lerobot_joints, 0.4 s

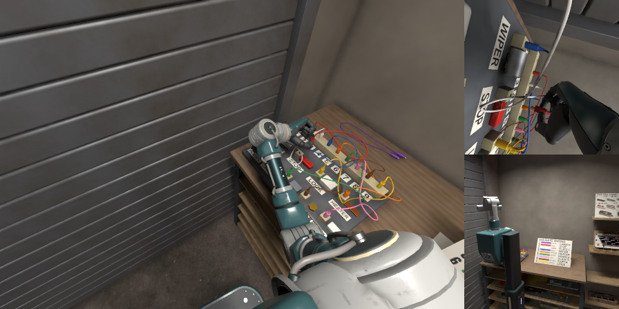R joints 14 13 10 96 -60 -92 -4, 420 -494 966, -62 -66 -42, 72 -69 3, 1, tips 16 35 106, 19 56 108, 6 46 62, -10 43 55, -22 42 50. Torso joints 779. Base. Head -25 52. Camera 121 -36 1493, 56 -26 -79, -42 -91 0
{"j1.pos": 13.6, "j2.pos": 13.1, "j3.pos": 9.5, "j4.pos": 95.8, "j5.pos": -60.2, "j6.pos": -92.3, "j7.pos": -4.4, "grip.pos": 1, "thumb_x.pos": 16.1, "thumb_y.pos": 34.7, "thumb_z.pos": 106.0, "index_x.pos": 18.9, "index_y.pos": 56.3, "index_z.pos": 108.4, "middle_x.pos": 6.4, "middle_y.pos": 45.6, "middle_z.pos": 62.0, "ring_x.pos": -9.7, "ring_y.pos": 43.5, "ring_z.pos": 55.3, "little_x.pos": -21.9, "little_y.pos": 41.8, "little_z.pos": 50.4, "t1.pos": 778.6, "forward.pos": 0.0, "left.pos": 0.0, "turn_left.pos": 0.0, "pan.pos": -25.0, "tilt.pos": 51.9}

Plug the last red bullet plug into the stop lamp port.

{"j1.pos": 13.7, "j2.pos": 12.2, "j3.pos": 5.5, "j4.pos": 89.9, "j5.pos": -63.2, "j6.pos": -92.1, "j7.pos": 3.4, "grip.pos": 0, "thumb_x.pos": 18.1, "thumb_y.pos": 43.7, "thumb_z.pos": 102.0, "index_x.pos": 20.3, "index_y.pos": 47.9, "index_z.pos": 103.5, "middle_x.pos": 6.5, "middle_y.pos": 44.8, "middle_z.pos": 62.4, "ring_x.pos": -10.0, "ring_y.pos": 43.0, "ring_z.pos": 55.4, "little_x.pos": -21.5, "little_y.pos": 41.5, "little_z.pos": 50.6, "t1.pos": 777.8, "forward.pos": 0.0, "left.pos": 0.0, "turn_left.pos": 0.0, "pan.pos": -25.0, "tilt.pos": 51.9}
